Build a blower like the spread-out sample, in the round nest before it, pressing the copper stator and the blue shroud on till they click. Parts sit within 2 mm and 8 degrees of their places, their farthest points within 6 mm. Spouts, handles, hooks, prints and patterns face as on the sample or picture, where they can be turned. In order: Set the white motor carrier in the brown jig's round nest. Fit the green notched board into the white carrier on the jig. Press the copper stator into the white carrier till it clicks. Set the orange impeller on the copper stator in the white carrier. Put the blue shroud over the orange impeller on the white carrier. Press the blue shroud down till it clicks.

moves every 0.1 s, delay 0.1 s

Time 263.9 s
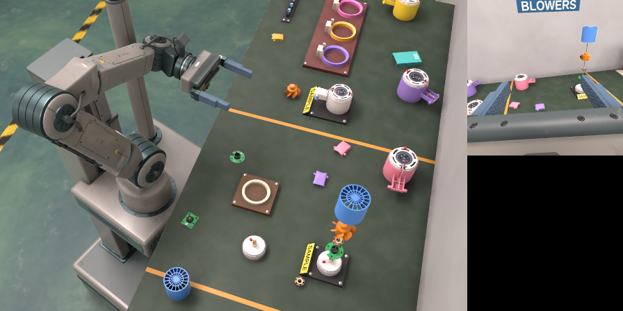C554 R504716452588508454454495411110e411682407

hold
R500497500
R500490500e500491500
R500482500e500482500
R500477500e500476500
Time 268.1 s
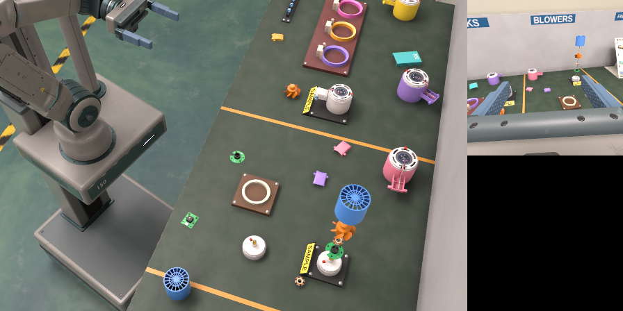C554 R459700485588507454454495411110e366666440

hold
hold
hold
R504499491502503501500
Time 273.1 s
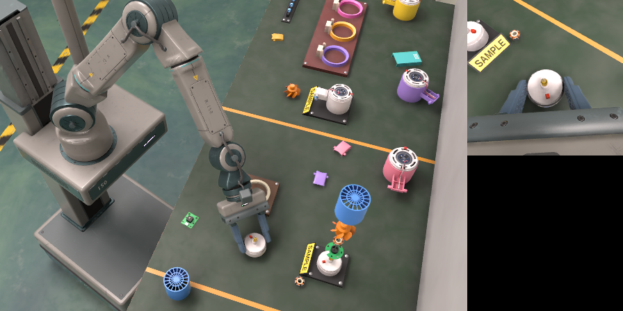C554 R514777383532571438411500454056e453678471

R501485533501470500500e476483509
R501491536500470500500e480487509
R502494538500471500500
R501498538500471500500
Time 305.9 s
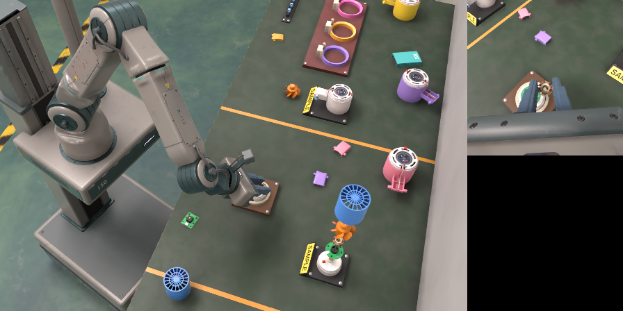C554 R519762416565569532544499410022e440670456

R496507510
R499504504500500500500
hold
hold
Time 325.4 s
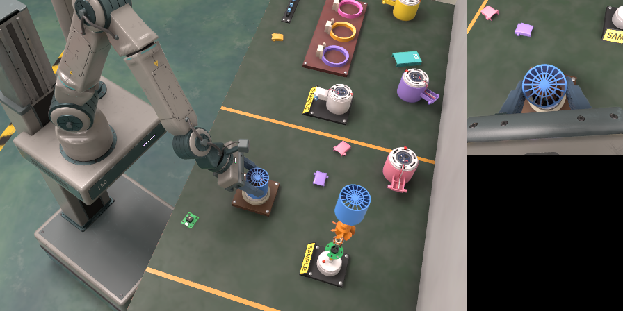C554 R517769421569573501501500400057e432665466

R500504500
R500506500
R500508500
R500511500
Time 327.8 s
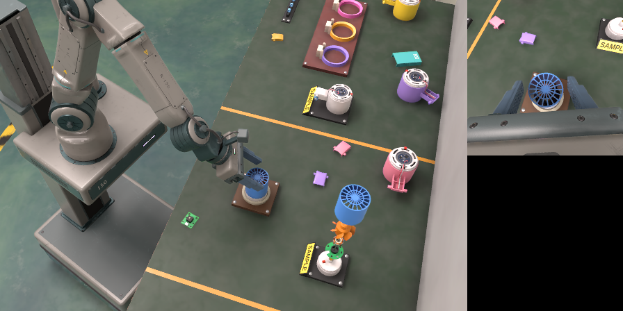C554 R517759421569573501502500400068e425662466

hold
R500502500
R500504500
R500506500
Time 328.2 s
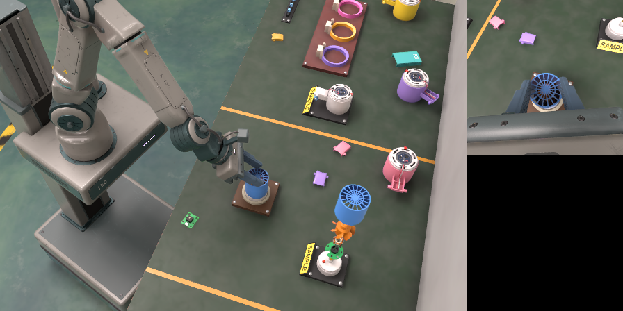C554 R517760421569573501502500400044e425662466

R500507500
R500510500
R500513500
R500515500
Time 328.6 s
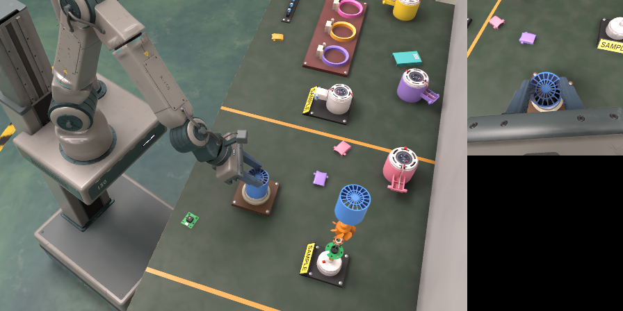C554 R517760421570572501502500400044e426662466

R500518500
R500519500e514505502
hold
R501519500
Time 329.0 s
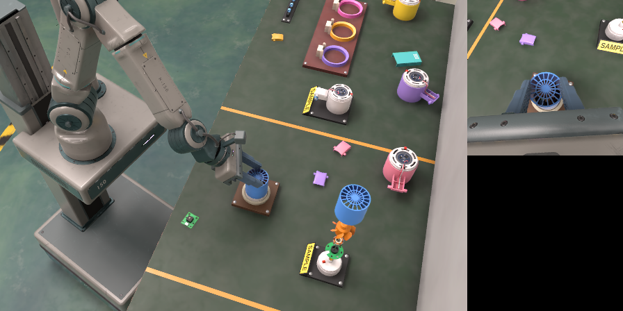C554 R516761421571570501502500400044e426662466

hold
hold
R500510500
R500502500
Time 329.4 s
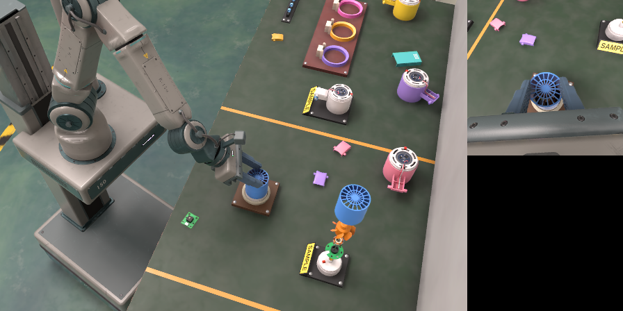C554 R517761421571570501502500400044e427662466

R499495500
R495488500500500502540
R485478500500501501540
R475472500500501501534
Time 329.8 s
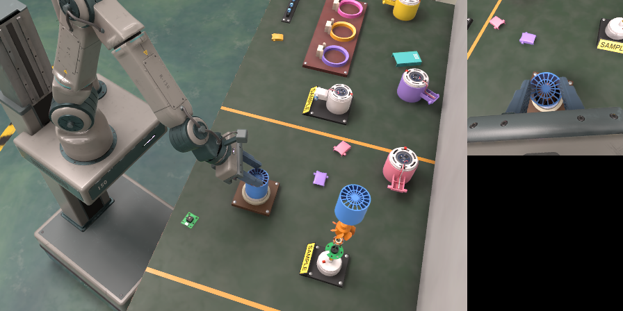C554 R516759421569572502502500400056e424661466

R470472500
R471478500
R478486499
R486492500
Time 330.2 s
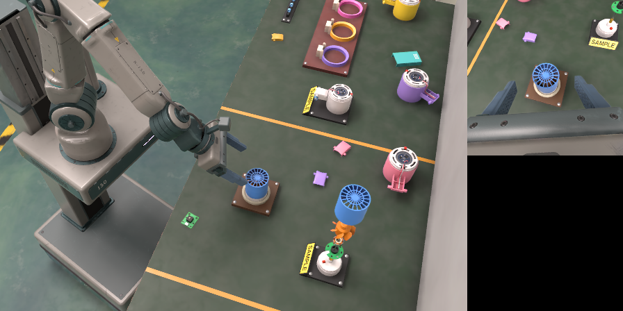C554 R505748421569573501501500400090e407657466

R494496500
R498499500
hold
hold
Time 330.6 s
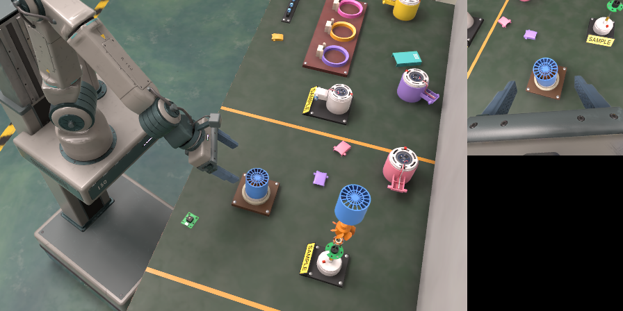C554 R502746421568573501501500400090e401657465

hold
hold
hold
hold
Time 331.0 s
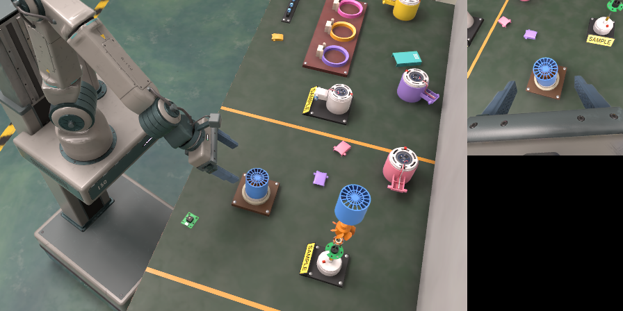C554 R502746421568573501501500400090e401657465

hold
hold
hold
hold
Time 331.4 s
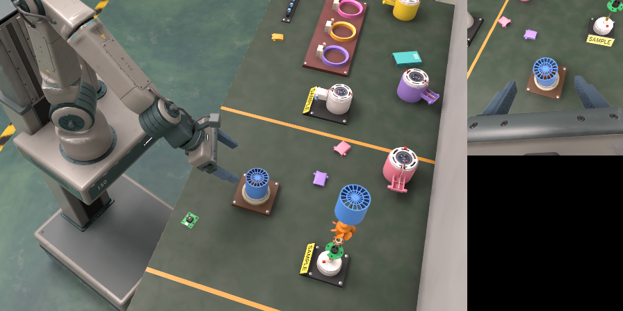C554 R502746421568573501501500400090e401657465

done
